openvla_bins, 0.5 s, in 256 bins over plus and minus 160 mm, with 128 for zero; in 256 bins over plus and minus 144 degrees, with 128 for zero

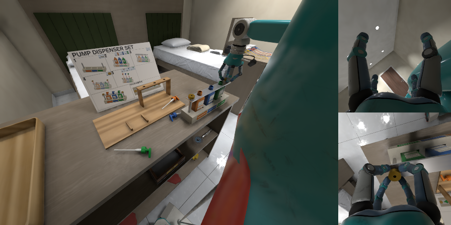R 307 -177 595, 0 75 66, -94 -21 25, 29, tips 0 -21 121, 21 0 122, 0 21 122, -21 0 122. L -185 -164 -240, 81 -35 -47, -3 78 -62, 126, tips 0 73 123, 73 0 123, 0 -73 123, -73 0 123. Base. Head -52 41. Camera 1178, 0 -75 -66

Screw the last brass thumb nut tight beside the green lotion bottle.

128 128 128 128 86 91 70 128 126 129 130 128 129 128 130 129 126 128 129 128 128 128 128 128 128 255 128 128 128 128 128 128 128 128 128 128 128 128 128 128 128 128 128
